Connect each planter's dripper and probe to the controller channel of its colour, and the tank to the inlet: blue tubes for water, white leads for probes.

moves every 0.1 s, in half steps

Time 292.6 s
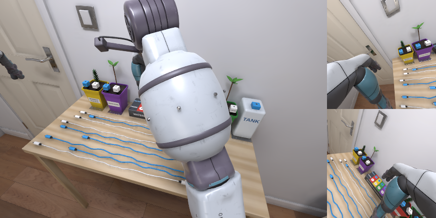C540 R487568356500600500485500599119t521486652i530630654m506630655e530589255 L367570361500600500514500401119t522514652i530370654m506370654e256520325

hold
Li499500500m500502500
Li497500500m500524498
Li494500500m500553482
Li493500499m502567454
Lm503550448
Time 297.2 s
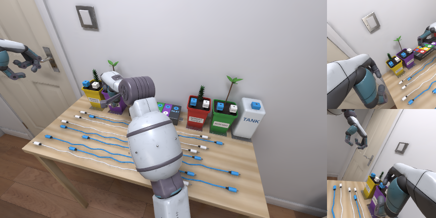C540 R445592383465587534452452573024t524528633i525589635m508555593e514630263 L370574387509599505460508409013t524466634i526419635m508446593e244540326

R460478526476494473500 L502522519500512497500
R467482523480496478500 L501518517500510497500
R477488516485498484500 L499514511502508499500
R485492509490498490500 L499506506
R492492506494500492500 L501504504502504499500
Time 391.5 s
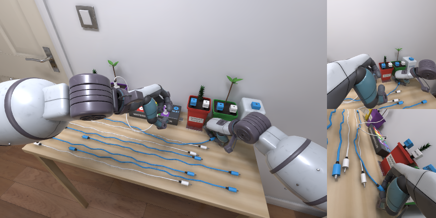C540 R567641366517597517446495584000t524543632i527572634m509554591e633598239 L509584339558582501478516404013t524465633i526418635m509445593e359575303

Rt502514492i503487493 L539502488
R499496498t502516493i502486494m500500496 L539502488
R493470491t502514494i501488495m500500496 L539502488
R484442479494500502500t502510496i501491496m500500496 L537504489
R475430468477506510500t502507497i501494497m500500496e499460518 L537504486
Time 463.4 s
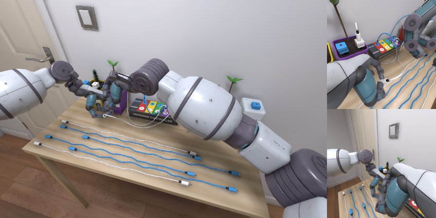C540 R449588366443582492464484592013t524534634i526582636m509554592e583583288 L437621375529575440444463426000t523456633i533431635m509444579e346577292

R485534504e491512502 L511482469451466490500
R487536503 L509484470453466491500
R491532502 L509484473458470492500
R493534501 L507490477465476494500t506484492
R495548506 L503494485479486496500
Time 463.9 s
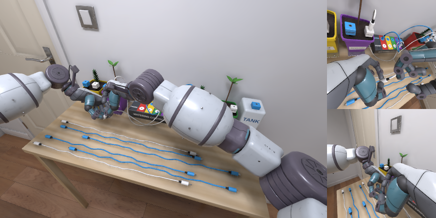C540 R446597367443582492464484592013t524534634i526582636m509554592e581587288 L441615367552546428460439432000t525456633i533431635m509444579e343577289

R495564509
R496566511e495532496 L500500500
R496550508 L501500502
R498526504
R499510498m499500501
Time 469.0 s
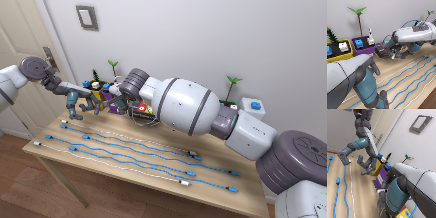C540 R457609382491598518444480580000t523543633i527570637m509556578e575572292 L424612369532581451450470419035t522480639i523403641m509446593e334573279

R539490540523486464500t502513494i503485491 L474472492547520512500t500500501
R541492539520486464500t503515492i504483489 L475474494547520512500
R541492539520488464500t502512494i503486491e491458502 L475472494547520512500
R541492539523488464500t502511495i503487492e493460501 L474474492545520513500
R540496542523486464500t502512494i503486491e494468499 L475474491545520513500
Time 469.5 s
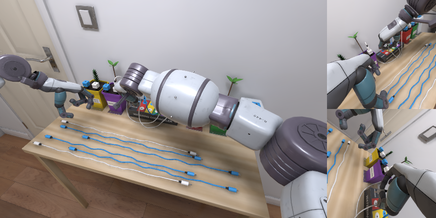C540 R468607393518591537429486569000t524543633i529570637m509556578e573563293 L416606369516597484437498422035t523480640i523403641m509446593e327571268

R542506544521486466500t501511495i500488493e491476502 L475474491547522512500
R537534547518488471500t502511495 L474476492547522512500
R531554549514492479500t502513493i502485491 L474480492544520511500
R519562541507496489500t502512494i503486492 L478484494537516509500
R511552527t502515492i503483490 L484488495528512506500
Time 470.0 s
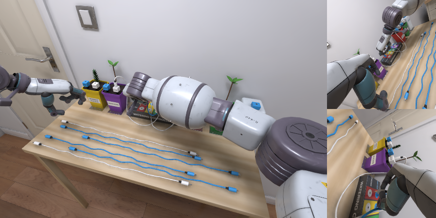C540 R476617405531582548422493562000t524543633i527570637m509556578e570564294 L410600369507598520424518437035t522480640i523403641m509446593e320569254

R504530512t502512495i503487493 L490492497515506503500
hold
hold
Ri500487492
hold
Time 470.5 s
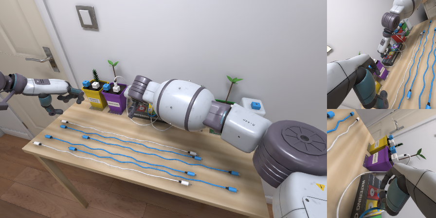C540 R477619406531582548422492562000t523543634i528570637m509556578e570566294 L409600368506597524423520439035t522480640i523403641m509446593e319569251

hold
hold
hold
hold
R502502506501500502500
R505504509502500503500
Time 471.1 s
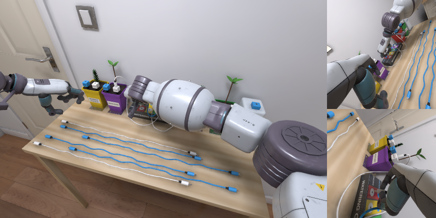C540 R477619406531582549422492562000t523543634i527570637m509556578e570567294 L409600368506597524423520439035t522480640i523403641m509446593e319569251

R510508513505500506500e510508497
R510508513505500506500
R507510509504500505500
R501510504
hold
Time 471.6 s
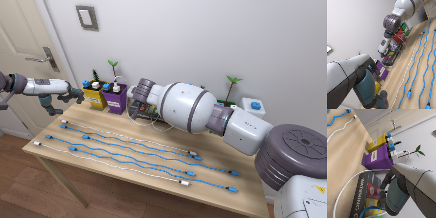C540 R478621409528581551423487562000t523543634i527570637m509556578e572569294 L409600368506597524423520439035t522480640i523403641m509446593e319569251

hold
R500500500
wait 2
R504504502505500506500
R505506504511500511500
R507510502510500510500t503514493i503485491
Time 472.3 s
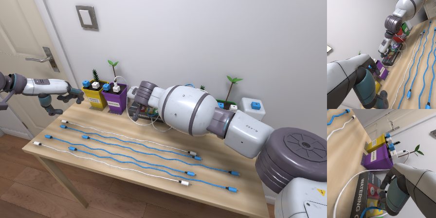C540 R478622409525581554423482562000t523543634i527570637m509556578e574572293 L409600368506597524423520439035t522480640i523403641m509446593e319569251

R503508500t503516492i503483490
R498508497t503518491i504481488
R492508493t503520489i504479486
R493508491t504523488i504477485
R491504489t504525486i505475483
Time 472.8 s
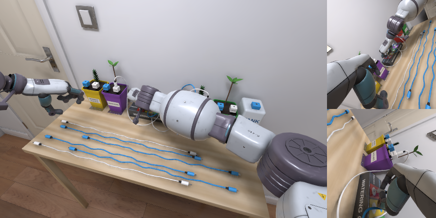C540 R478623408523580556424479561000t523543633i528569637m509556578e575574292 L409600368506597524423520439035t522480640i523403641m509446593e319569251

R493502488t504523487i505477484
R491502489t504524487i505476483
R495506494t504525486i505475482
R498508497
hold
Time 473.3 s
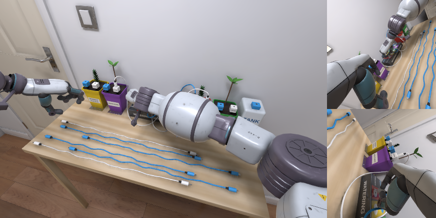C540 R477623406523580556424479561000t523544634i527570637m509556578e575575292 L409600368506597524423520439035t522480640i523403641m509446593e319569251

hold
R498506501
hold
hold
hold
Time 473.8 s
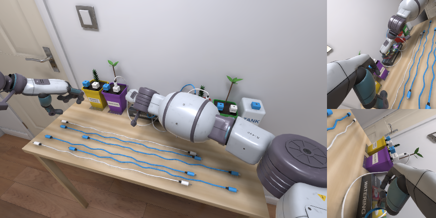C540 R476623406523580555424479561000t523544634i528570637m509556578e575575292 L409600368506597524423520439035t522480640i523403641m509446593e319569251

hold
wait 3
R499476488e504478499 L496502505
R493446472500500500500e515462496 L491502512
R479426440500504503500e518458494 L488502517
R465438413495510506500t504523487i505476483e514472495 L486502518
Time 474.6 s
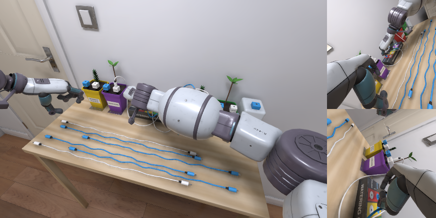C540 R475615400523580555424479562000t523544634i528570638m509556578e578570291 L408600370506597524423520439035t522480640i523403641m509446593e319569252

R450458423491524515500i505475483e488490504 L485500519
R441490450486538524500t504525486i505474482e454514518 L485504519
R436510479482546529500e433528524 L483504524
R438518492482548529500e423532525 L481504525
R444520496482548529500e425534521 L483504521
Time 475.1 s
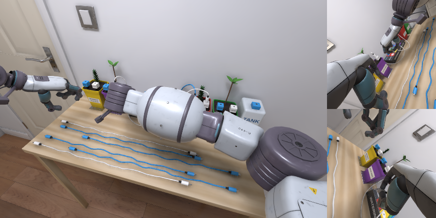C540 R461612388520590538452475584000t523544634i527569638m509556578e567573295 L404601376506597523423520439035t522480640i523403641m509446593e320570254

R444520493485546529500e425534518 L485500519
R445520495485546529500e425530515 L485502519
R445522495485548529500e423512515 L483502521
R445522495483548531500e429486513 L483504521
R445522495485546529500e430472511 L483502521
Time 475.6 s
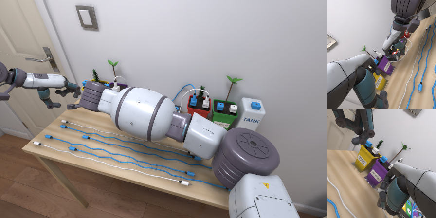C540 R446618386505598519497481598000t523544634i527569638m509556578e549577299 L400601381506597523423520439035t522480640i523403641m509446593e321570257

R448528495485546529500e431492508 L485502519
R449542494484544528500e432524504 L485502519
R459574496487536523500e446552499 L484504522
R470598498492526516500e461564495 L484502522
R486590498496514508500e479554493 L489502516
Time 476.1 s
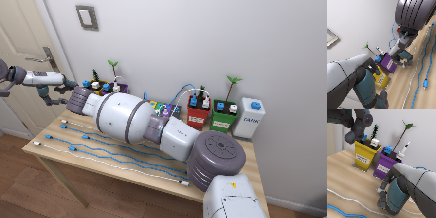C540 R434632384488599508533496594000t523544634i527569638m509556578e534584299 L396602386506597523423520439035t522480640i523403641m509446593e322570259

R496558498t505522487i505477484e492534496 L495500509
R500524500t504518490i504481487m500500499e500514497
Rt503514493i503485491m500500498
R500502500500500500500i503485491m500500499 L497500500
R500502500t502513494i502486492
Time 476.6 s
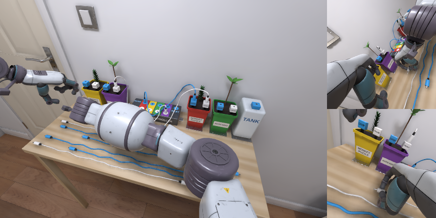C540 R434640384487599508535497594000t524544634i530569638m509556577e533588299 L395602387506597524423520439035t522480640i523403641m509446593e323570260

Rm500500501
hold
Rt503515492i504484490
Rt503518490i504482488
Rt504520489i505480487
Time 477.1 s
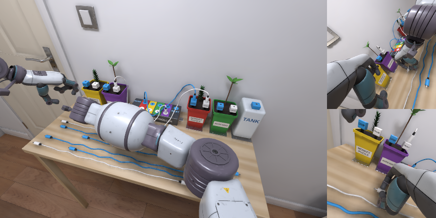C540 R434640384487599508535497594000t524544634i527569637m509556578e533588299 L395602387506597524423520439035t522480640i523403641m509446593e323571260

Rt503518490i504481488
Rt502514492i503485491
hold
Rt502513493i502486492
Rt502512494i501487492 Lt501499498i500501499
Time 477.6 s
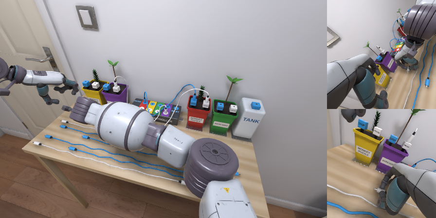C540 R434640384487599508535497594000t524544634i529569638m509556578e533588299 L395602387506597524423520439035t522480640i523403641m509446593e323571260

Rt501505498i500494497 Lt502496493i502505494
Rt500501500i501500500 Lt502492493i502508494
Rt500499500i501501500 Lt501490496i502510496
Lt500490499i501510499
Rt500499500i501501500 Li501505500
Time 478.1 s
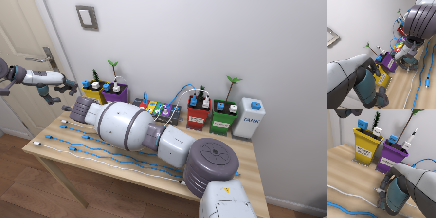C540 R434640384487599508535497594001t524542634i529570638m509556578e533588299 L395602387506597524423520439019t524470634i525414635m509446593e323571260

Rt500498500i500502500 Li501505500
Rt500494499i499507499m500499502 Lt500500499i500504500
Rt501489501i499512498m500498508
Rt500490499i497511498m500498510 Lt500499500
Rt500496500i498506499m500498509 Lt500497500
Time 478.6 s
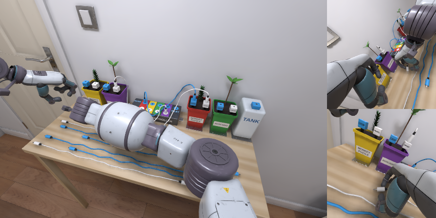C540 R434640384487599508535497594014t524533634i528581636m509554585e533588299 L395602387506597524423520439013t524467633i526420635m509446593e323571260

Rt500501499i498501500m500500507 Lt500499500i500502499
Rt500503500i499499500m500501505 Li500499500
Li500500499
Lt500497499i500503499m500500499
Rm500500501 Lt501493498i501506498m500501496
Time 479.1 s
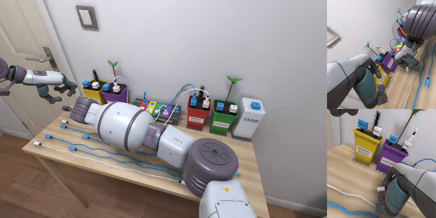C540 R434640384487599508535497594014t524534634i526582636m509555592e533588299 L395602387506597524423520439011t524465633i526421634m509446593e323571260

R500498500 Lt501492497i501508497
R504476499 Lt500500501i500497501m500500502
R510444497 Lm500500503
R527410489e535438506
R544392478e559406505 L502498499i499498501m500499501
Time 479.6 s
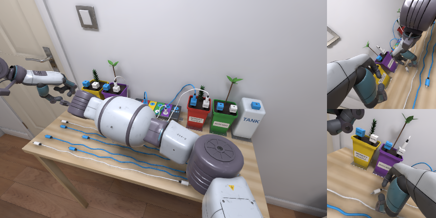C540 R436631383487599508535497594013t524535634i526582636m509554593e536583299 L395602388506597524423520439008t524462633i527421635m509447592e323570260

R565384467502494496500e583406499 L519508498497492500500
R578392457504486492500e597428491 L542522495493480501500
R587404450507474487500e610440482 L569538494487468500500
R594414445511464481500e623440473 L586548494483456501500e520500535
R599422441513456477500e630440462 L598558492480450500500
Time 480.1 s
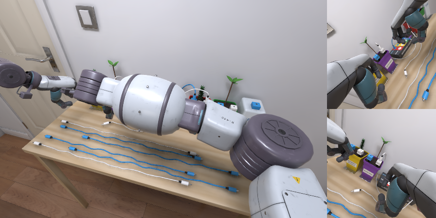C540 R455605372494599513519488598013t524535634i526582636m509554593e561564296 L406609386503599516438514423009t524463633i526420635m509446593e325571264

R600422440513454475500e625454456 L599556491482450499500
R600422437513454475500e625470449 L597568491482452499500
R599424438513454475500e623468440 L591578493482454499500
R586436448511460479500e606466440 L565580495487466500500
R568450460508470484500 L533570500
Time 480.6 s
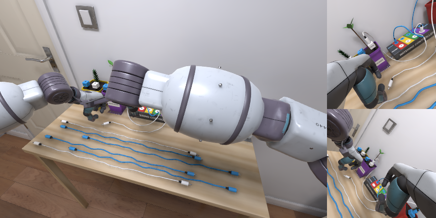C540 R480585358507596527477476594013t524535634i526582636m509554593e592553283 L429626383500600501472501404009t524463633i526420635m509446593e335574280

R539470475504482492500 L506548501500496500500
R514488489
R502500499499498498500 L498504501
R500502500
hold
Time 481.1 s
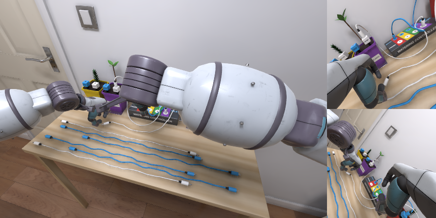C540 R485582355509595529469475592013t524535634i526582636m509554593e598552279 L429633384500600501474501403009t524463633i526420635m509446593e336576281

hold
L498504501500486500500
L500508503500474500500
L500512503500468500500
L500512503500466500500
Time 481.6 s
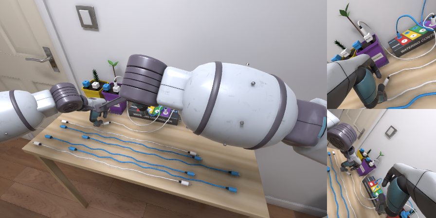C540 R485582354509595529469475592013t524535634i526582636m509554593e598552279 L429634384500600500488501401009t524463633i526420635m509446593e337577282

L500512503500466500500
L501514502500468500500
L501522502498468501500e520504522
L501530504498472501500e519504521
L501528504501482502500
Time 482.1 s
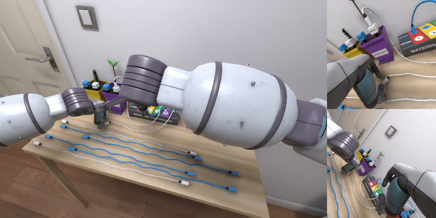C540 R485582354509595529469475592013t524535634i526582636m509554593e598552279 L429639385500600500516500401009t524463633i526420635m509446593e341579287

L500524503
L498514501
hold
hold
hold
R494500505498496504500 Lt500495500i501503500
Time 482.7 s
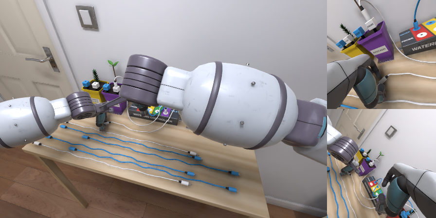C540 R485582354509595529469475592013t524535634i526582636m509554593e598552279 L429642385500600500519500402009t524463633i526420635m509446593e342580288

R485500509495494509500 Lt500494500i501505500
R476502511491490515500
R470504513488488517500 L500500500t500497500i500505500
R469504516486486518500 Li500505500
R469504516486486518500e495522506 Lt500502500i499500500
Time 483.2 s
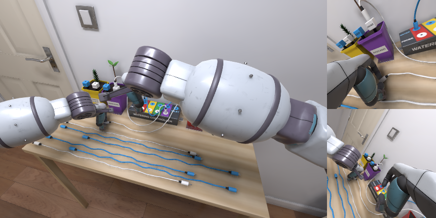C540 R479582357496598521463479591013t524535634i526582636m509554593e597557281 L429642385500600500519500402001t524457634i527426636m509446593e342580288

R468504515488486520500 Lt501497497i501505497m500500498
R468502515488488520500 Lt501490494i502510494m500501496
R468504515488488520500 Lt502484492i503515492
R468506515488486520500 L500496500499500498500t502486493i503512493m500500496
R469504516489486519500 L500470497t502484493i503514493m500500496
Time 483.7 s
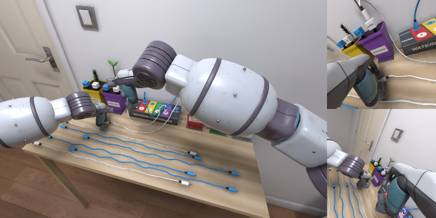C540 R470583360478597508456482588013t524535634i526582636m509554593e594564283 L429642385500600500519500402000t524456632i528429634m509446589e342580288

R469504516489488519500 L499442493496500495500m500500496
R468502515488488520500 L505428484485502481500m500500496
R467506513488486520500e479532512 L510438474473502465500t503486493i501515492m500500496e484476482
R467506516488486520500 L515452473468502456500e482484481
R465506517488488520500 L516464475469502453500m500500496e481492479
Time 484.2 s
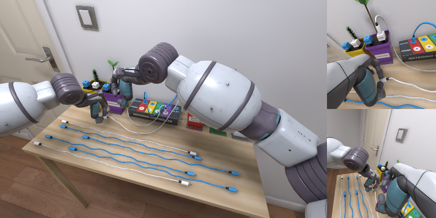C540 R461584363463593495448484584013t524535634i526582636m509554593e588572286 L432627380519597486517482403000t523455632i534430635m509446583e339576284

R467508516488488520500 L515476473468504452500e485502481
R468508517489488519500 L516478475468504452500e486504483
R464514515489486519500 L516478475468504452500t505485492m500498498e489506486
R464528515488488517500 L516482472466502453500
R466538511490490513500 L518480474466502453500
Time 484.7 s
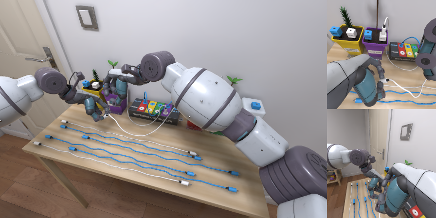C540 R451587367450584480441484580013t524535634i526582636m509554593e579583290 L438620372554575460501453412000t523455633i535431634m509445579e336577280

R472548507493494508500 L519482472467502455500
R481550502 L516484475471502457500t506485492i495513492
R487546500 L514486479476502463500
R490556503e498530494 L509492488486502478500
R491568507e495536494 Lt506484491i493513491
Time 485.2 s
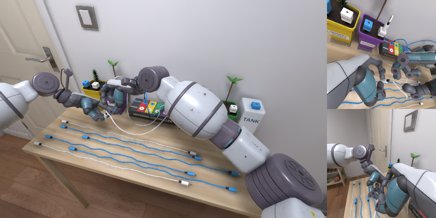C540 R446599368448582476440484578013t524535634i526582636m509554593e575592290 L442615366572544446481438424000t524455633i537432634m509444579e335581278

R493568508e495534494
R495552506e496526495 L500502500499500498500
R497526502e500510497 Lt507484491
hold
hold
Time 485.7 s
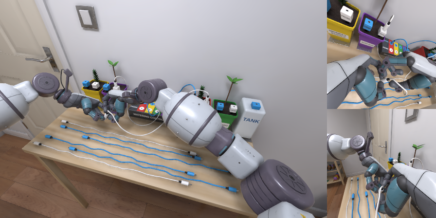C540 R445610369448582476440484578013t524535634i526582636m509554593e574597289 L442615366572543446481437425000t525455633i535431634m509444579e335581278

hold
Lt507484491i495515490
hold
hold
Li499514492
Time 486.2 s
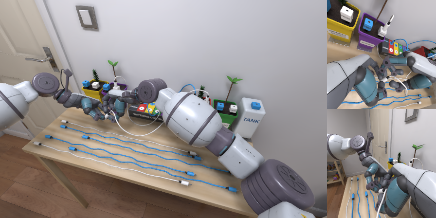C540 R445610369448582476440484578013t524535634i526582636m509554593e574597289 L442615366572543446481437425000t527456633i530430635m509444579e335581278

Ri500498500
R496502498508502494500t500504500i501495500
R493506498516506485500i501494500 Li501513493
R489508496522508480500i501494500
R488508494521508478500t500502500i501494500
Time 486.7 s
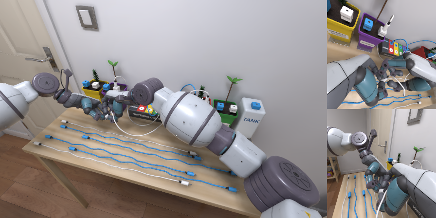C540 R445611369454588486441482579007t524538634i527576636m509554592e575593290 L442615366572543446481437425000t529456633i527430635m509444579e334581278

R489506496516506485500i501495500 Li502512494
Rt500502500i500494500
R497504500t500504500i500494500 L503500500
Rt500505499i500500499 Lt500484492
Rt500505499i500501499
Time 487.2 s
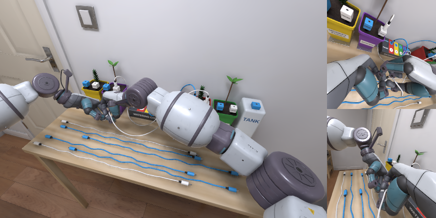C540 R444612369459591493442480579000t524542634i527570637m509554592e575590290 L442615366572543446481437425000t531456633i527430635m509444579e334581278

Rt500502499i501495498
Rt501510495i502486494m500500498
Rt502518490i504478488m500500496
Rt503523487i505475484 Lt500485491i503513492
Rt503524486m500500496
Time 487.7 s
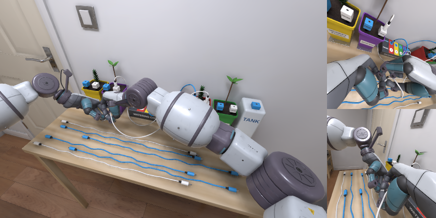C540 R444612369459591493442480579000t524543634i527570637m509554589e575590290 L442615366572543446481437425000t531456633i527430635m509444579e334581278

Ri505475483m500500496
Rm500500496
Rm500500496 Lt499489494i501510495
Lt500497499i500503499
Rt504525486m500500496 L500500500t500501500i500499500
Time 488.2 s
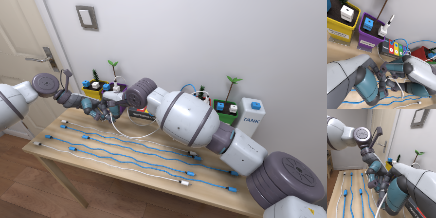C540 R444612369460591493442480579000t524543634i527570637m509555583e575590290 L442615366572543446481437425000t530456633i528429636m509444579e334581278

L500502500
L499504498t500501500i500499500
Ri506474482m500501498 L496506498i500499500
L490512497t501503500i500496500
L480518498t498508500i499492500m500501505
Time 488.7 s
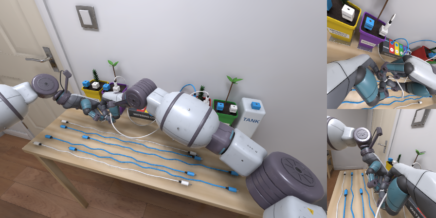C540 R443612369460591493442480579000t524543634i527569638m509555579e575590290 L441616365572543446481437425002t531459634i528427636m509444579e334582277

L470522501t494510499i498491500m500502509
L461518505t492509499m500502509
L461512508t495502500m500500508e494494492
L475506507t498498500m500499506
hold
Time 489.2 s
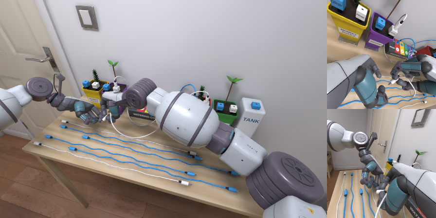C540 R443612369460591493442480579000t524543634i527569638m509556579e575590290 L433620366572543446481437425014t524467633i526418636m509446590e332581275

hold
Lm500500501
Li500501499
L506496498497498500500t500497500i500504500
L515494496493492498500t500496500i500505500
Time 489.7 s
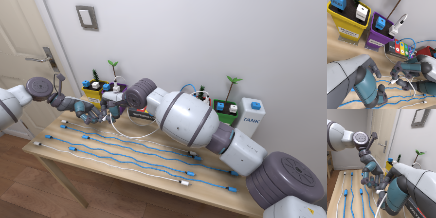C540 R443612369460591493442480579000t524543634i527569638m509556579e575590290 L434620366573542446481436425011t524464633i526420635m509445593e332581275

L525492493492488496500t500496500i500505500
L534490491489484493500t500497500i501505500
L538488493491486495500i501505500
L536490497494490495500t500498500i501505500
L526492500t500497500i500505500
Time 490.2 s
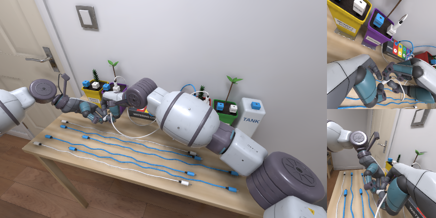C540 R444612369460591493442480579000t523543634i527569638m509556579e575590290 L442617365580535451486432428003t522460633i527428635m509445593e332581275

L514496499t501500500i500505500
Lt502502501i500505500
Lt503501501i500501500
Lt503493498i501505497m500500498
Lt503485494i502510493m500501496
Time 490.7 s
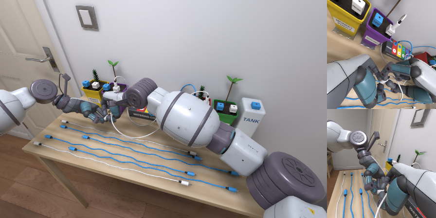C540 R444612369460591493442480579000t523543634i527569638m509556579e575590290 L443617365580535451486432428001t522461633i527432635m509445592e332582275

Lt504481492i503514491
Lm500500496
Lt504483493i503515492m500500496
Lm500500496
Lm500500496
